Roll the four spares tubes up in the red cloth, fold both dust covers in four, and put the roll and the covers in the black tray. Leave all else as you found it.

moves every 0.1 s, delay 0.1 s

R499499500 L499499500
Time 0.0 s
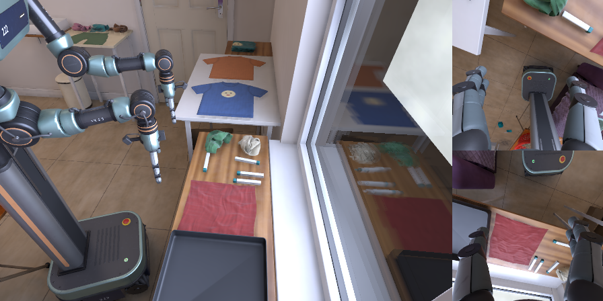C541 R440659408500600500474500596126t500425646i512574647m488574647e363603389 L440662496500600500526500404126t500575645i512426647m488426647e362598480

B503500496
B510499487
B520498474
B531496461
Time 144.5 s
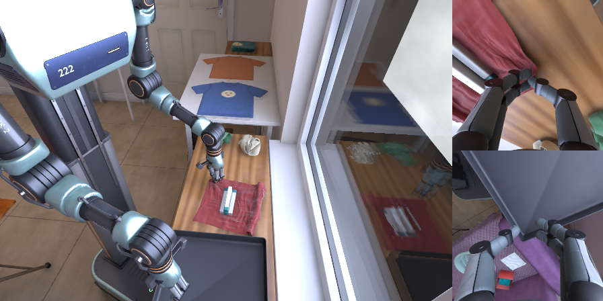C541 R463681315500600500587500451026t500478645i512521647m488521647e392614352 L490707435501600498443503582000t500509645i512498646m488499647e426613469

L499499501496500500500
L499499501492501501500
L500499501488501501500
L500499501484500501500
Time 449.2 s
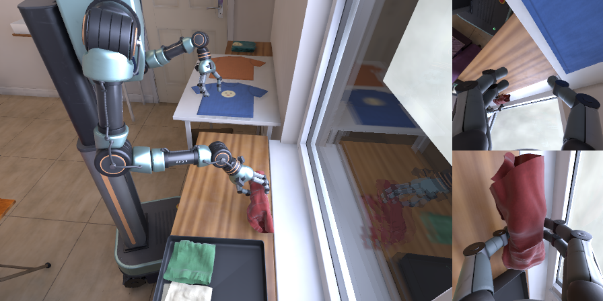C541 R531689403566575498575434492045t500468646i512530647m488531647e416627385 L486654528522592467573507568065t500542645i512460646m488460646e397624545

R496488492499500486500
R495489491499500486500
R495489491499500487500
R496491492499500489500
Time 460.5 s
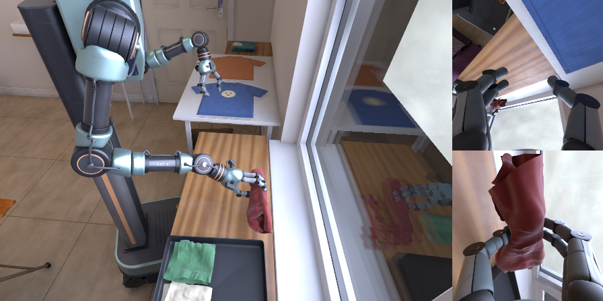C541 R529682396584554496554416494045t500468646i512530647m488530647e407623379 L486654529522592467573507568065t500542645i512460646m488460646e397624545

R497497474500500507500
R497497468500500508500
R497497465500500508500
R498497466500500508500
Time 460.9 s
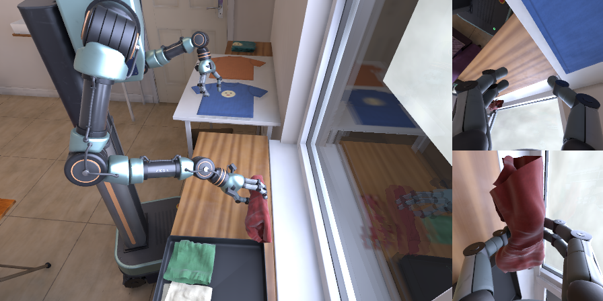C541 R527681383578563497563422494045t500468646i512530647m488530647e411617362 L486654528522592467573507568065t500542645i512460646m488460646e397624545

R497498468500500508500
R498497468501500507500
R497498468500500506500
R498498469500500505500
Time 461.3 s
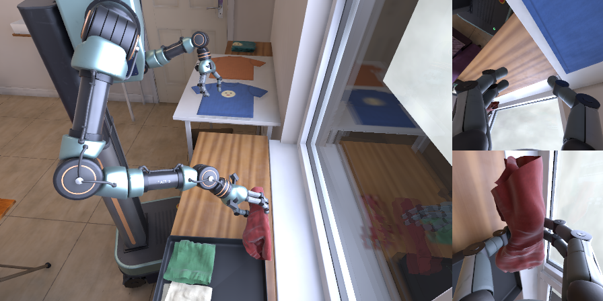C541 R526681371571570498570429493045t500468646i512530647m488530647e418606344 L486654528522592467573507568065t500542645i512460646m488460646e397624545

R497499470500501504500
R498499470500501504500
R498500469500500504500
R498500470500500503500
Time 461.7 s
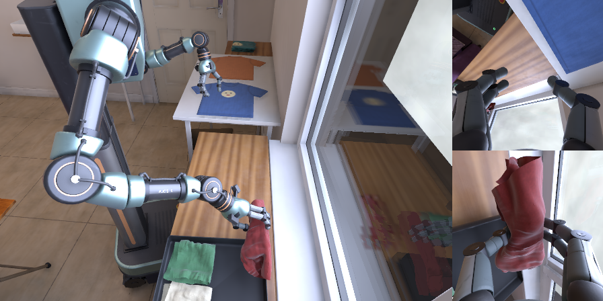C541 R525681356566576498575435492045t500468646i512530647m488530647e424594333 L486654528522592467573507568065t500542645i512460646m488460646e397624545

R497500471500500503500
R497501471500500503500
R498501473500500503500
R498501474
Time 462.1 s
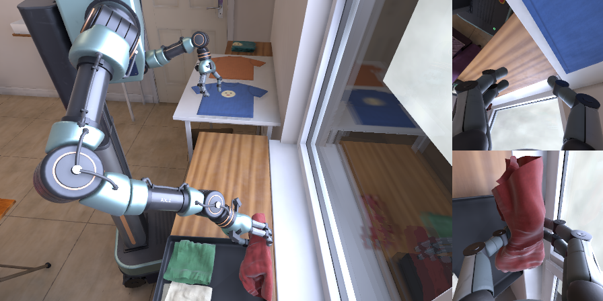C541 R524682345562578498578438492045t500468646i512530647m488530647e430584327 L486654528522592467573507568065t500542645i512460646m488460646e397624545

R499502477499500502500
R498503480
R499503483
R499504485500500500500
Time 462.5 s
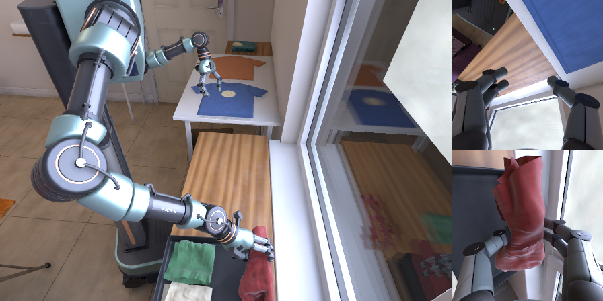C541 R524683335560580498579440492045t500468646i512530647m488530647e432582325 L486654528522592467573507568065t500542645i512460646m488460646e397624545

R500507487
R500510488
R501512490
R501512491
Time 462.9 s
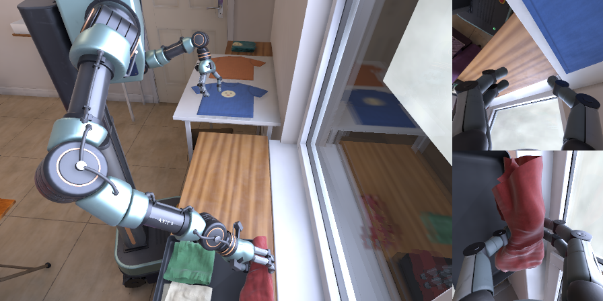C541 R524687329560580498579440492045t500468646i512530647m488530647e431587328 L486654528522592467573507568065t500542645i512460646m488460646e397624545

R500512494
R499511498
R498510500
R498509500
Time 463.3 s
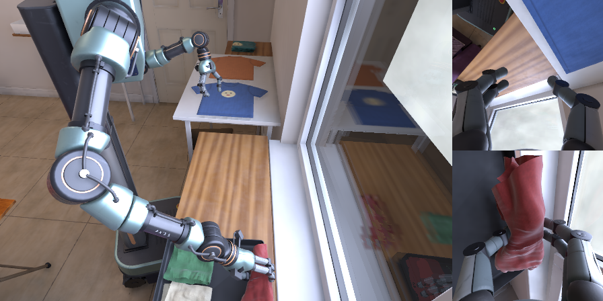C541 R524694327560580498579440492045t500468646i512530647m488530647e430594332 L486654528522592467573507568065t500542645i512460646m488460646e397624545

R497508500
R496507501
R493506501
R492505500
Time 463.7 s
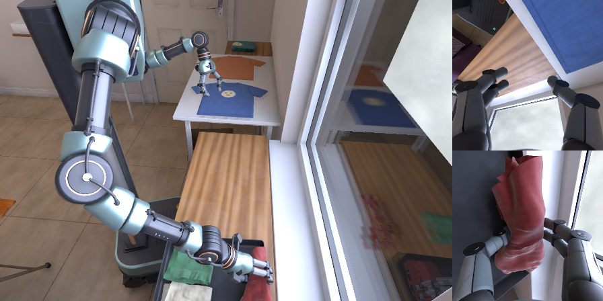C541 R523697327560580498579440492045t500468646i512530647m488530647e429597335 L486654528522592467573507568065t500542645i512460646m488460646e397624545

R491504501
R490504501
R490504501
R491505501
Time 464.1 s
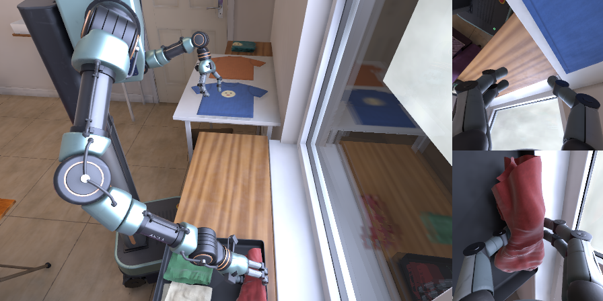C541 R519700327560580498579440492045t500468646i512530647m488530647e427598335 L486654528522592467573507568065t500542645i512460646m488460646e397624545

R491505501
R491504501
R491503501
R490503501
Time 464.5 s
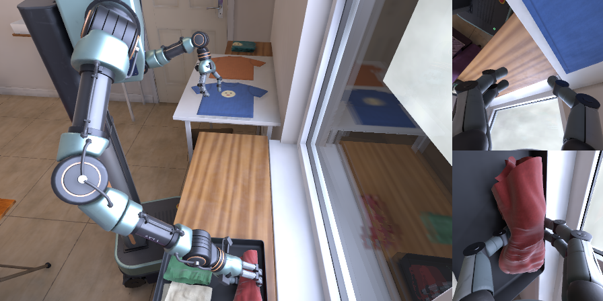C541 R516702328560580498579440492045t500468646i512530647m488530647e425599336 L486654528522592467573507568065t500542645i512460646m488460646e397624545

R490503500
R491503501
R492502501
R493501501
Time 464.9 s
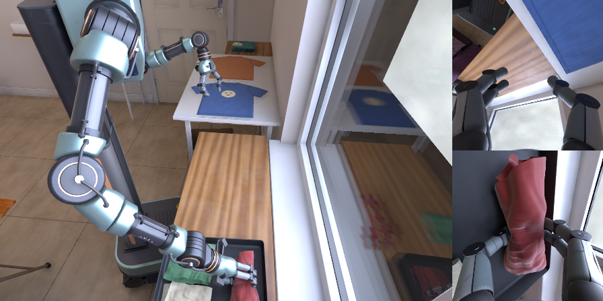C541 R512704328560580498579440492045t500468646i512530647m488530647e423599337 L486654528522592467573507568065t500542645i512460646m488460646e397624545

hold
hold
hold
hold
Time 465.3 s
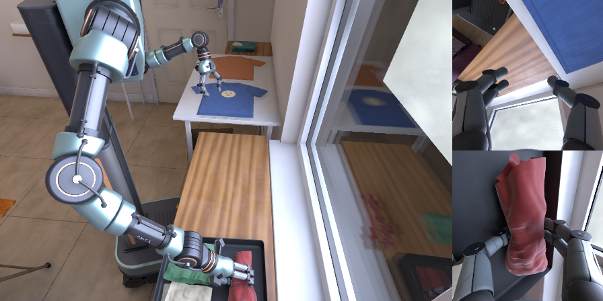C541 R511704328560580498579440492045t500468646i512530647m488530647e422599337 L486654528522592467573507568065t500542645i512460646m488460646e397624545

hold
R499498501
hold
hold
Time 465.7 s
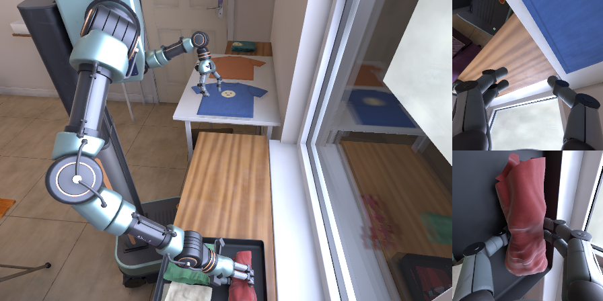C541 R511704328560580498579440492045t500468646i512530647m488530647e422599337 L486654528522592467573507568065t500542645i512460646m488460646e397624545

hold
hold
hold
hold
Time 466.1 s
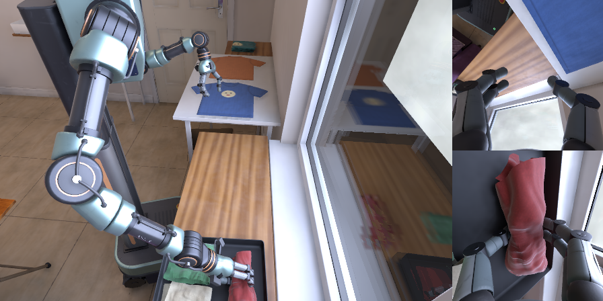C541 R511704328560580498579440492045t500468646i512530647m488530647e422599337 L486654528522592467573507568065t500542645i512460646m488460646e397624545

hold
hold
hold
hold
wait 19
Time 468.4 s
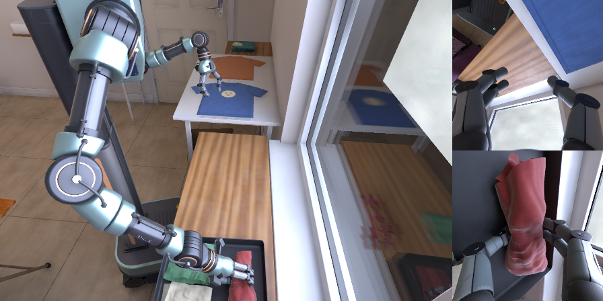C541 R511704328560580498579440492045t500468646i512530647m488530647e422599337 L486654528522592467573507568065t500542645i512460646m488460646e397624545

hold
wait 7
R499499500500500503500
R499499500501500506500
R500499501501500508500
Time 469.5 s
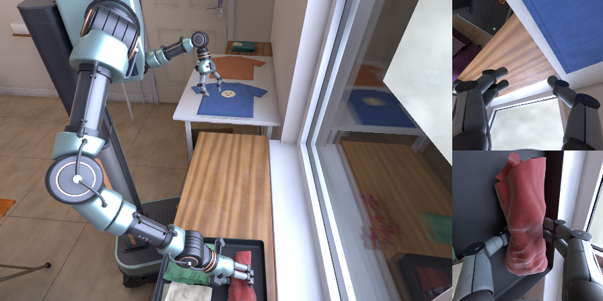C541 R511704328557582498582443492045t500468646i512530647m488530647e423598336 L486654528522592467573507568065t500542645i512460646m488460646e397624545

R500500501500499510500
R499500501501500512500
R499500500501500513500
R499501500501500513500
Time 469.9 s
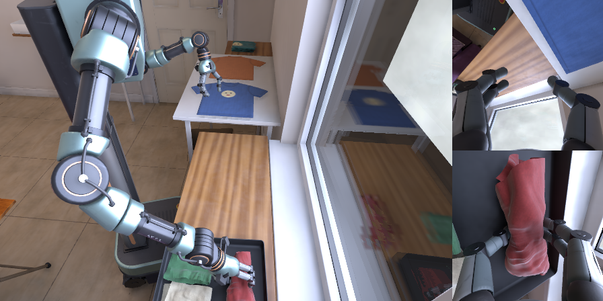C541 R511705328540592500591460492045t500468646i512530647m488530647e428598335 L486654528522592467573507568065t500542645i512460646m488460646e397624545

R499501500501500512500
R499501501500500512500
R500501500500500512500
R500501500501499512500
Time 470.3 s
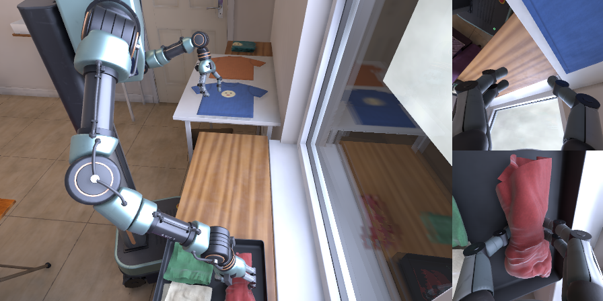C541 R510706328523597501597478491044t500469646i512530647m488530647e434601337 L486654528522592467573507568065t500542645i512460646m488460646e397624545

R499501500501500512500
R499502501501500512500
R499502501501500512500
R499502500500500509500
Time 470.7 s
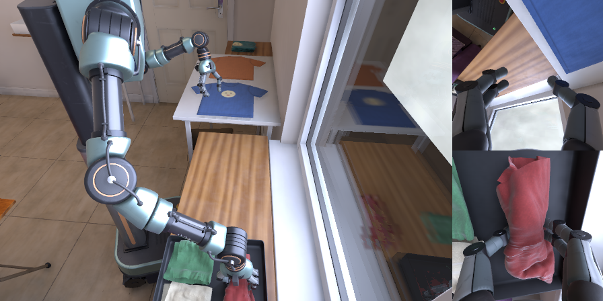C541 R510707328507600503599493491044t500469646i512530647m488530647e441605341 L486654528522592467573507568065t500542645i512460646m488460646e397624545

R498502500500500507500
hold
hold
hold
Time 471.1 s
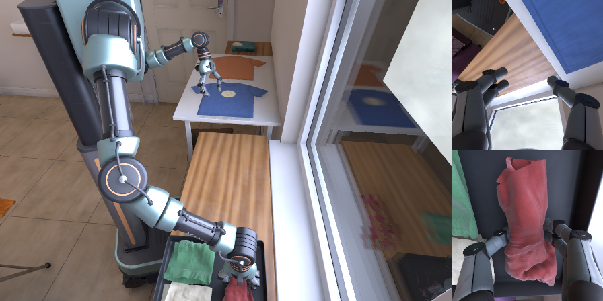C541 R510707328500600504600500491044t500469646i512530647m488531647e444606343 L486654528522592467573507568065t500542645i512460646m488460646e397624545

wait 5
Rt500511498i500492498m500491498
Rt500503499i500499499m500498499
Rt500492500i500509500m500508500
Rt500486500i500514500m500513500
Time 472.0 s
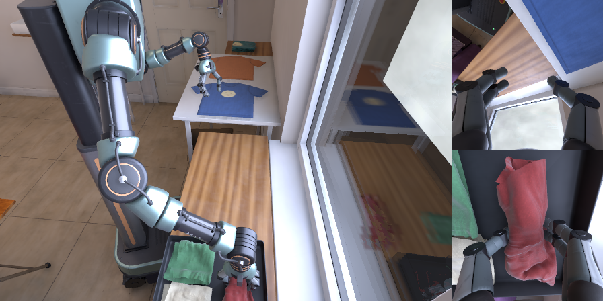C541 R510707328500600504600500491045t500468646i512531647m488531647e444606343 L486654528522592467573507568065t500542645i512460646m488460646e397624545

Rt500486500i500514500m500514500
Rt500492499i500508499m500508499
hold
hold
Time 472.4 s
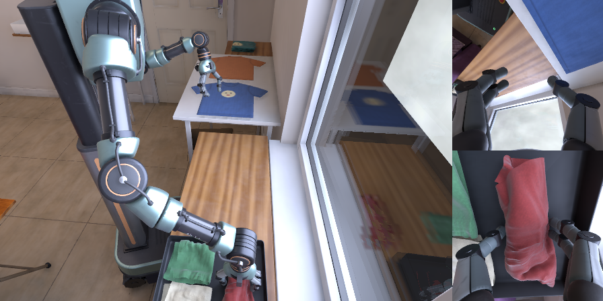C541 R510708328500600504600500491072t500455645i512544647m488544647e444606343 L486654528522592467573507568065t500542645i512460646m488460646e397624545

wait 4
R499498500
hold
R499497500
R500496501
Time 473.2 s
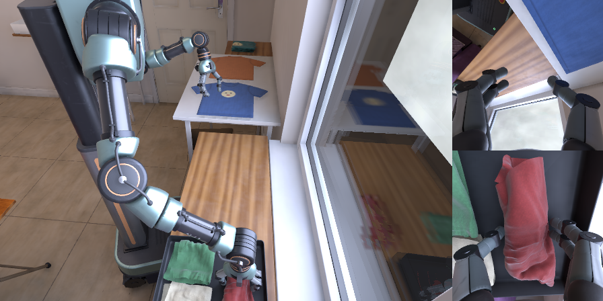C541 R510707328501600504600500491073t500455645i512544646m488544646e444606342 L486654528522592467573507568065t500542645i512460646m488460646e397624545

R500495501
R499493501
R498491500
R498488500
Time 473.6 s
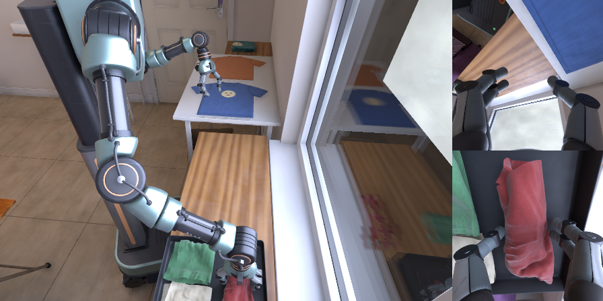C541 R510705328501600504600500491073t500455645i512544646m488544646e443604341 L486654528522592467573507568065t500542645i512460646m488460646e397624545

R500484500
R500481501
R500478502
R499475505
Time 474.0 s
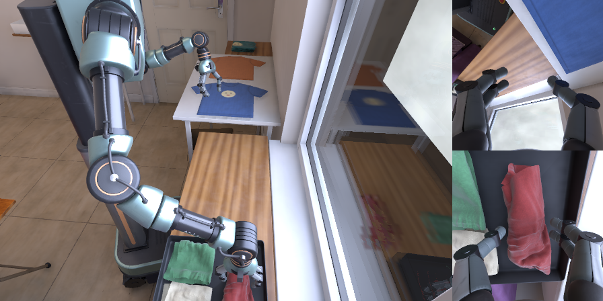C541 R510697329501600503600500491073t500455645i512544646m488544646e441598335 L486654528522592467573507568065t500542645i512460646m488460646e397624545

R499472509
R498472514
R497473519
R497476523
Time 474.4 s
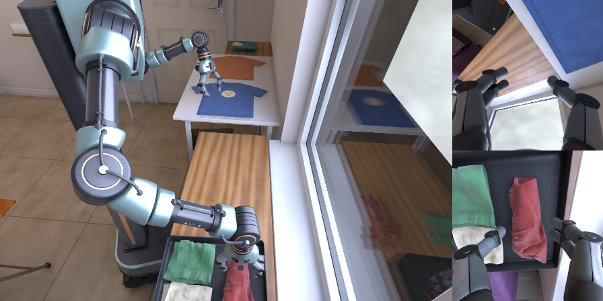C541 R510687333501600503600499491073t500455645i512544646m488544646e441586328 L486654528522592467573507568065t500542645i512460646m488460646e397624545

R496479524
R496485522
R497490517
R498495508
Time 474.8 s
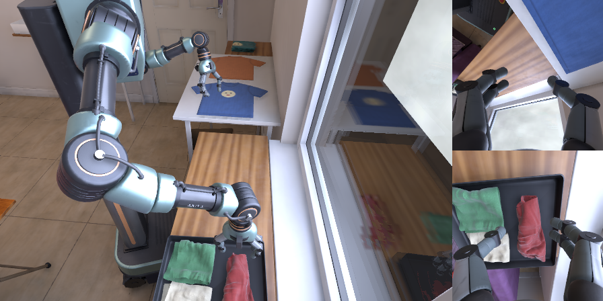C541 R509679343501600503600500491073t500455645i512544646m488544646e443579325 L486654528522592467573507568065t500542645i512460646m488460646e397624545

hold
hold
hold
hold
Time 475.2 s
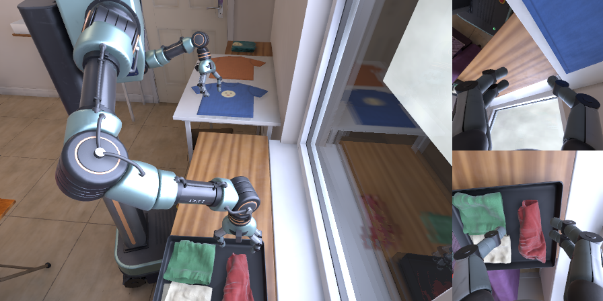C541 R509679344501600504600500491073t500455645i512544646m488544646e443578325 L486654528522592467573507568065t500542645i512460646m488460646e397624545

R498496509
R497494518499500499500
R495491528498499498500
R494490535498500498500
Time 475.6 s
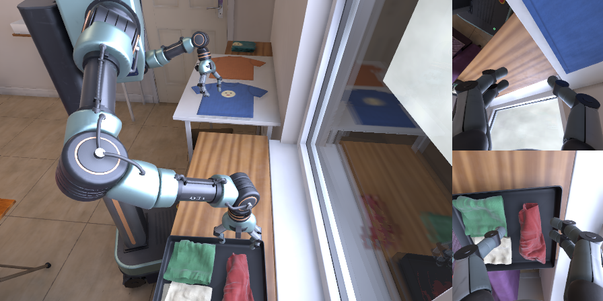C541 R508677349502600503600499492073t500455645i512544646m488544646e442579325 L486654528522592467573507568065t500542645i512460646m488460646e397624545

R493490538498500498500
R493491539
R493491538499500498500
R493492538
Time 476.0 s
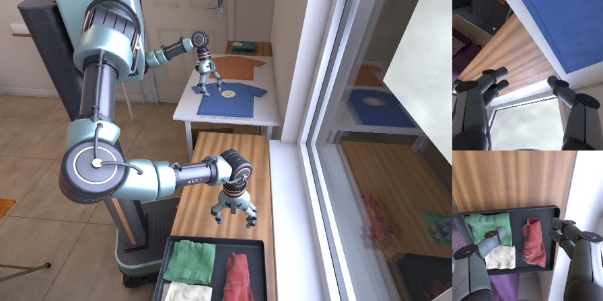C541 R506673368505600500600495492073t500455645i512544646m488544646e437591330 L486654528522592467573507568065t500542645i512460646m488460646e397624545

R493492538500500498500
R492493538500500498500
R491494539500500498500
R490494539500500498500
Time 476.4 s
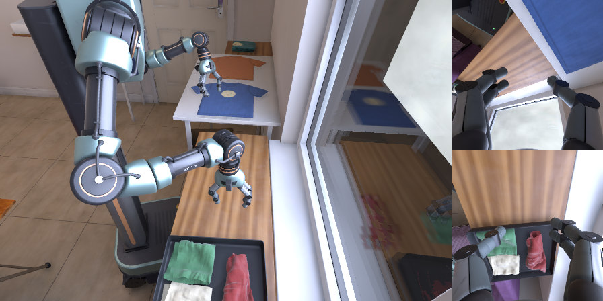C541 R504671382507600500599493492073t500455645i512544646m488544646e430609345 L486654528522592467573507568065t500542645i512460646m488460646e397624545

R489495538500500498500
R490495537500500498500
R491496531
R493498521499500499500
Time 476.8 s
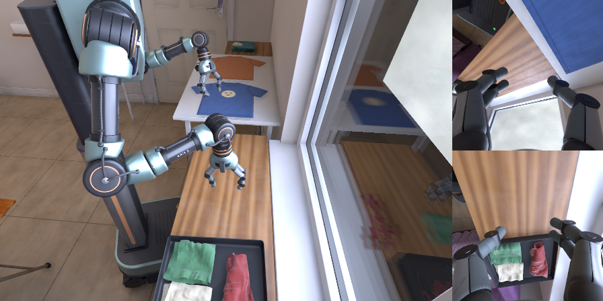C541 R500669398510600500599490492073t500455645i512544646m488544646e422623368 L486654528522592467573507568065t500542645i512460646m488460646e397624545

R496499511
hold
hold
hold
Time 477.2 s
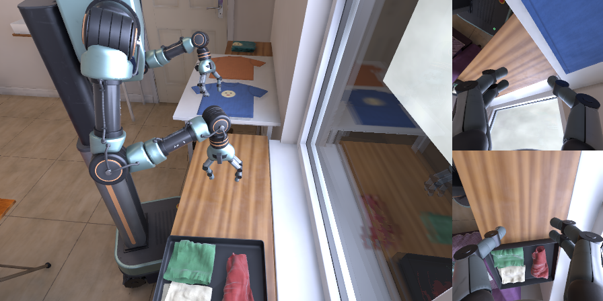C541 R499668403511599499599489492073t500455645i512544646m488544646e420626375 L486654529522592467573507568065t500542645i512460646m488460646e397624545

hold
hold
hold
hold
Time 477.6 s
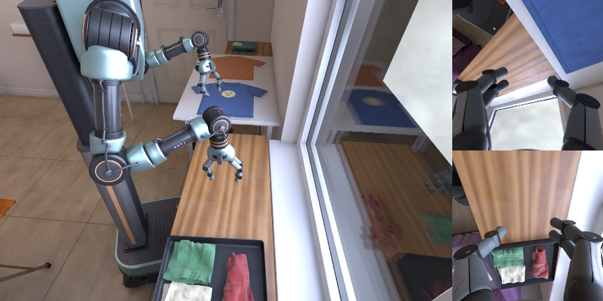C541 R499668403510599499599489492073t500455645i512544646m488544646e420626375 L486654528522592467573507568065t500542645i512460646m488460646e397624545

hold
hold
hold
hold
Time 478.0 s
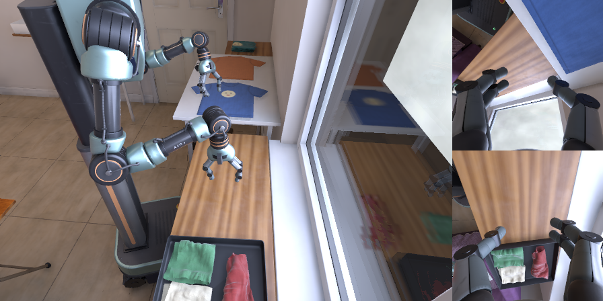C541 R499668402510599499599489492073t500455645i512544646m488544646e420626375 L486654528522592467573507568065t500542645i512460646m488460646e397624545

hold
hold
hold
hold
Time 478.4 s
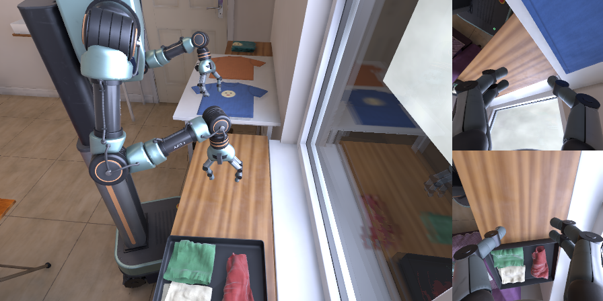C541 R499668403510599499599489492073t500455645i512544646m488544646e420626375 L486654528522592467573507568065t500542645i512460646m488460646e397624545

done
